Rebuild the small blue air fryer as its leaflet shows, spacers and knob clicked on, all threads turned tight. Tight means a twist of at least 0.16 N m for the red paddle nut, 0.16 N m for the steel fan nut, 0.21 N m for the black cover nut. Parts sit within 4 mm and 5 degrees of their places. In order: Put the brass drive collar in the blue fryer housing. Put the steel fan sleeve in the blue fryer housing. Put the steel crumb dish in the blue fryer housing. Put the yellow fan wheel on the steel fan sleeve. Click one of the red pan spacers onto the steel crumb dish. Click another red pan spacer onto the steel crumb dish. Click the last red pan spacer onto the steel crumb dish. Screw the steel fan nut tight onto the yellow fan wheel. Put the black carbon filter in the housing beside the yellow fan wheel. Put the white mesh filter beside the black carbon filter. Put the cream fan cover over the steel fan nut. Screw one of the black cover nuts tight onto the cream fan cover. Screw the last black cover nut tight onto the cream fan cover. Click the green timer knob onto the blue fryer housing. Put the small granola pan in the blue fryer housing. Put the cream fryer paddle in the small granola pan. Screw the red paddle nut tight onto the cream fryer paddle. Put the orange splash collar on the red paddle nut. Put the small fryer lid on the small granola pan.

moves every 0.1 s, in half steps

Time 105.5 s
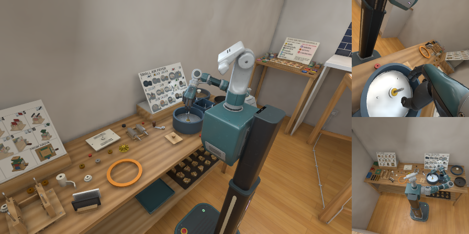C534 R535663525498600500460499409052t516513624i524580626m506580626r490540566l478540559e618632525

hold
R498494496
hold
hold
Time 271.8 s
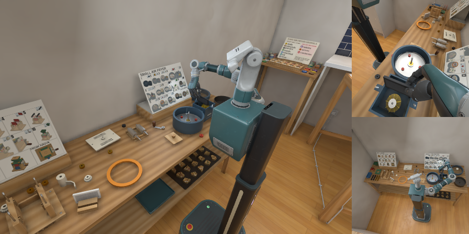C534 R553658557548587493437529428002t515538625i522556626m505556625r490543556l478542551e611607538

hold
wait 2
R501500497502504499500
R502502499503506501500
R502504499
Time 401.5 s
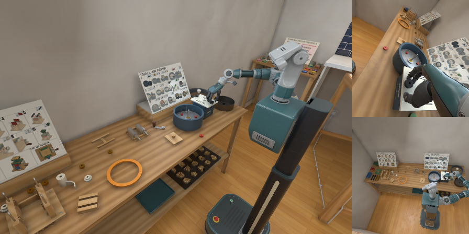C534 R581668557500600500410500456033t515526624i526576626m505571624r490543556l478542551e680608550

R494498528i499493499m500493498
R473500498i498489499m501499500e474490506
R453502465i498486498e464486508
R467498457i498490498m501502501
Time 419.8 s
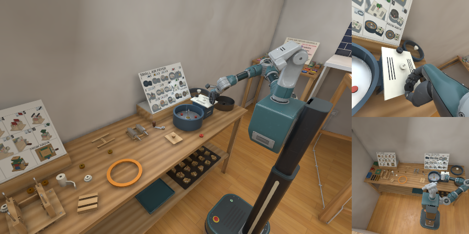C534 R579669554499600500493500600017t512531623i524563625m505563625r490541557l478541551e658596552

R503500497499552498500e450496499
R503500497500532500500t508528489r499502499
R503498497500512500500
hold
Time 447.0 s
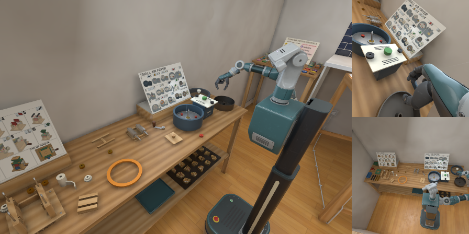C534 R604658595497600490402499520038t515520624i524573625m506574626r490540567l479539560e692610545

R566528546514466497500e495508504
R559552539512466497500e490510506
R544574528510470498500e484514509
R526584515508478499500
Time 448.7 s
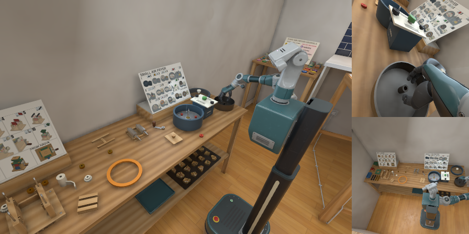C534 R618692605500600500400500491038t515520624i524573625m506574626r490540567l479539560e687619548

R500552496e481516508
R501540497
R499528498
R500516496
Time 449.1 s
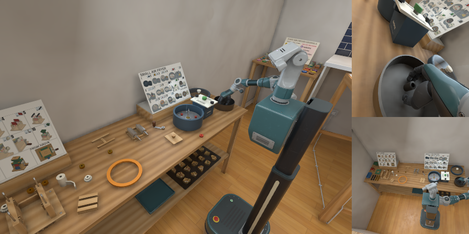C534 R618701605500600500400500491038t515520624i524573625m506574626r490540567l479539560e685622548

hold
hold
R501504497t500500501m500499500
Rt500504500i500496500m500495500
hold
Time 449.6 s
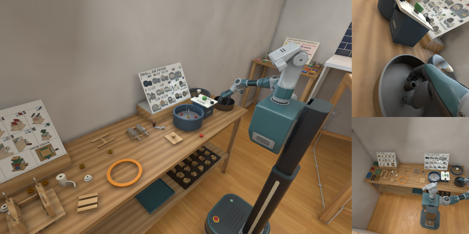C534 R618701605500600500400500491036t515521624i524571625m506571625r490540567l479539560e684622549

Rt500505500i500495500m500495500
Ri500495500m500495500
Rm500495500
Rt500505500i500495500m500495500
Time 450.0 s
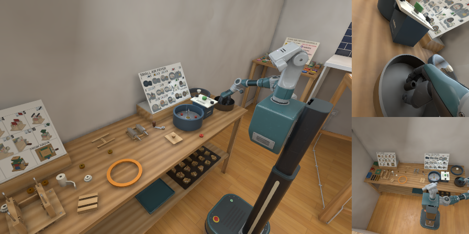C534 R618701605501600500400501491028t515522625i524566625m506565625r490540567l479539560e684622549

Rt500506500i500495500m500495500
R500504496501498502500i500495500m500495500
Rt500507500i499500500m500499500
Rt500508500i500501500
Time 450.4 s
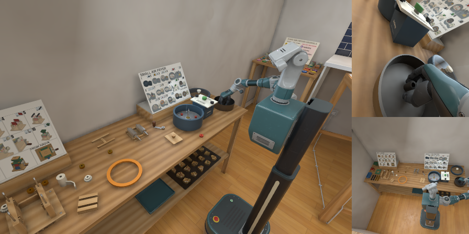C534 R618701605500600501400500490024t515524625i524564626m506562626r490540567l479539560e684622549

R500506496m500501499
Rt500509499
Rt500511499
hold
Rt500510499
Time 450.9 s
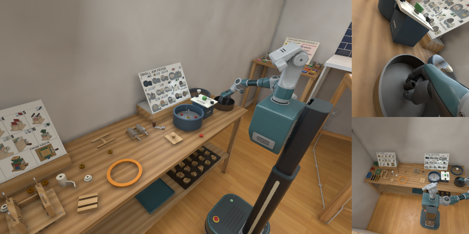C534 R618701605500600501400500490019t515530626i524565626m506563625r490540567l479539560e684622549

Rt500509499
Rt500509499
Rt500505499i500498500
Rt501511496i499494498m500496498r500500498l500500499
Rt501517493i498491497m500493497r500500497l501500497
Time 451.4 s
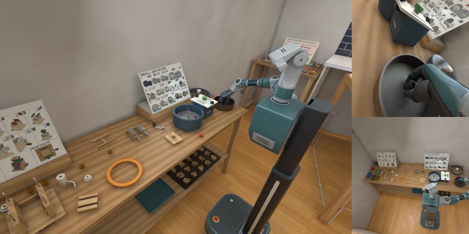C534 R618701605500600501400500490016t515533626i524565626m506563625r490540566l479539560e684622549

Rt502522492i498489497m500491497
Rr500500497l501501497
R498494494r500500497l501500497
R498476494
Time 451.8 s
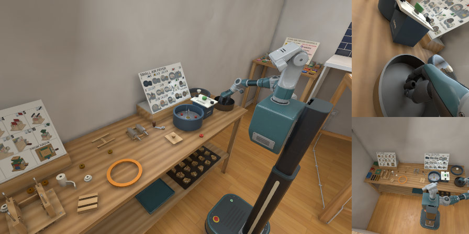C534 R618701605500600500400500490013t515535625i524563626m507562625r490540562l479539556e684622548

R498446494r500500497l500500498
R500414496
R502394495t502519493i498489496m499492496r500500497l500500498
R500386496
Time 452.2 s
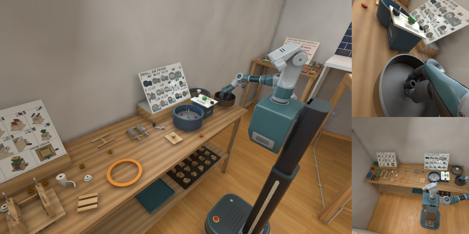C534 R618687605500600501401500490013t515535625i524564626m506562625r490540560l479539554e689618547

R496386495r500501497l500501498e505466496
R492388490e502468499
R475398476e501470497
R454416456
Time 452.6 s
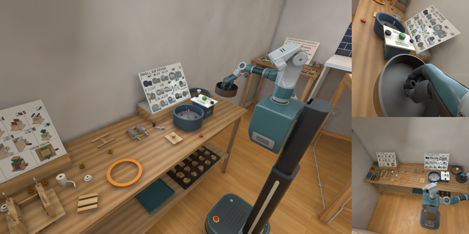C534 R616664603500600501400500490013t515535625i524564626m506561625r490541557l479540552e691611546

R434440438r499501499l500501499
R422464430
R418482425
R415490424498500501500r500502499l500501500
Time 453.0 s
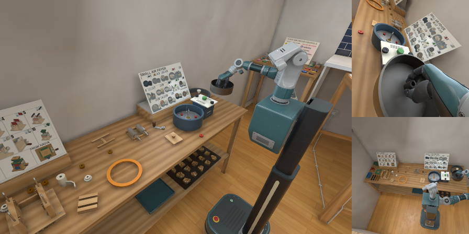C534 R600656590500600501400500490013t515535625i524564626m506561625r490542556l478541551e689609547

R417496424e470484510
R417496424
R417494424500500500500
R417496424
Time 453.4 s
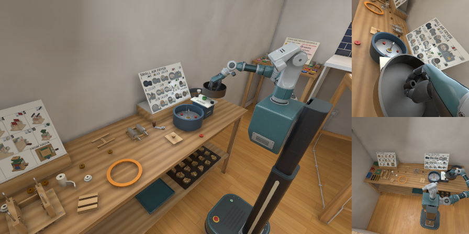C534 R583656575501600500400501490013t515535625i524564626m506561625r490543556l478542551e681606549

R417498424
R417498424e438480512
R417496424e435476509
R417496424e429478507
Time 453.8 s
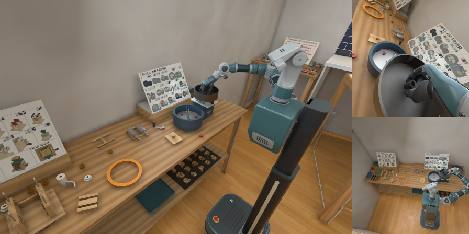C534 R565656560501600500400501490013t515535625i524564626m506561625r490543556l478542551e669601551

R419496423498500501500e424482505
R419498423e423482501
R418502425e417484497
R419508427e415488493
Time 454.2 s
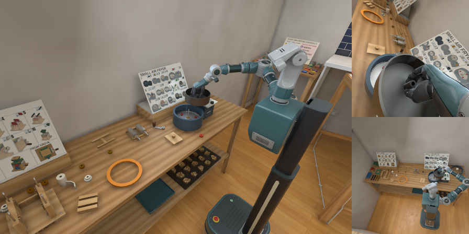C534 R548656544501600499400501490013t515535625i524564626m506561625r490543556l478542551e652597552

R431518435e421494491
R446530446e436502491
R467536466
R485536484
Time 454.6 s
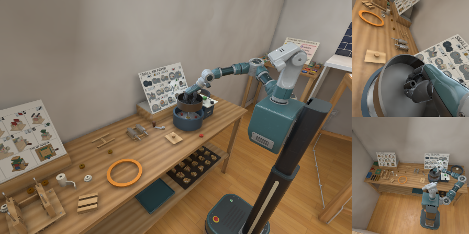C534 R536662533501600499400501490013t515535625i524564626m506561625r490543556l478542551e639597550

R498524496
hold
R500498496
hold
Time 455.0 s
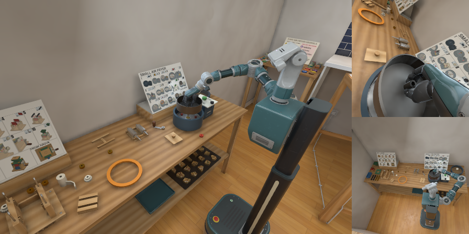C534 R535666533501600499400501490013t515535625i524564626m506561625r490543556l478542551e638598550

hold
R502500499
R502504499501498502500
R502508499499498503500
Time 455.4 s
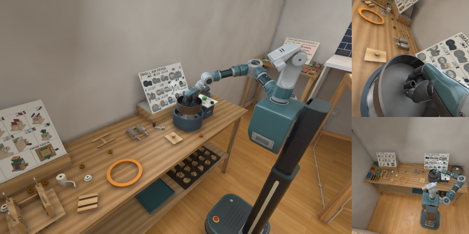C534 R535667534500600499401500490013t515535625i524564626m506561625r490543556l478542551e638599550

R502508499499500503500
R502508499499502503500
R502508499
R501508497501500502500
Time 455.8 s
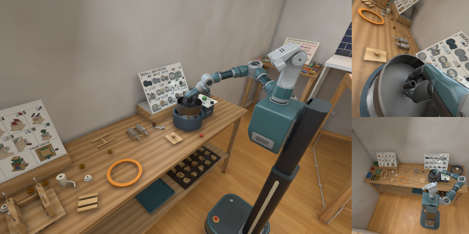C534 R536669534499600498401499490013t515535625i524564626m506561625r490543556l478542551e639601551

R501508497
R501508497
R501508497
R501508497
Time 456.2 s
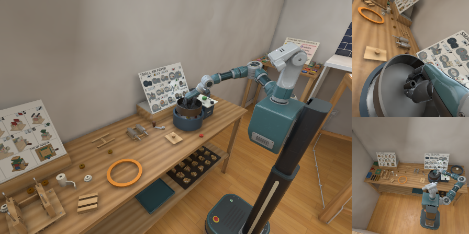C534 R536671534498600499401498490013t515535625i524564626m506561625r490543556l478542551e639602551

R500510496
R500508496
R499508498
R499504498
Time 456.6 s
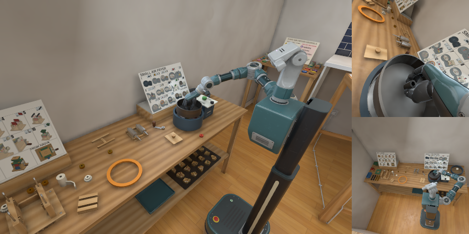C534 R536674534498600499401498490013t515535625i524564626m506561625r490543556l478542551e638603551

Rt502518494i499488496
hold
hold
R500514496e496504500
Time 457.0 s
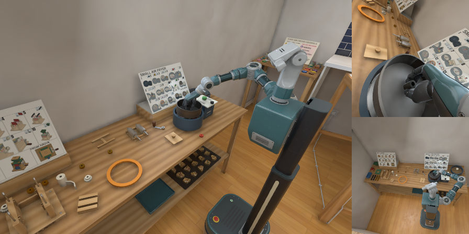C534 R536674534498600499401498490012t515535625i525564625m506561624r490543556l478542551e638603551

R500532496e494512500
R501544497e489518500
R501544497
R500538496
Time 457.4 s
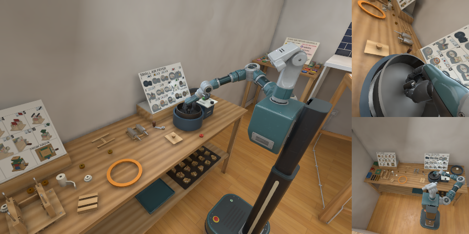C534 R536683534498600498401498490012t515535625i525564625m506561624r490543556l478542551e637606551

R500528496
R500514496
hold
hold
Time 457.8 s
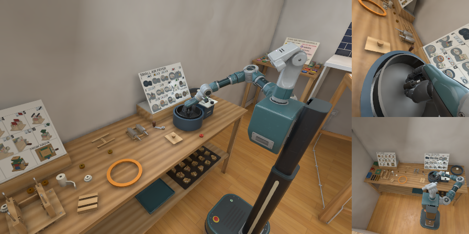C534 R536687534498600499401498490012t515535625i525564625m506561624r490543556l478542551e636608551

R501498497t502514495i498491497m500495498
Rt501505498i499497499m500498499
Rt500499500i500501500m500501500
Rt500499500i500501500
Rt500498500i500502500m500502500
Rt500498500i500502500m500502500
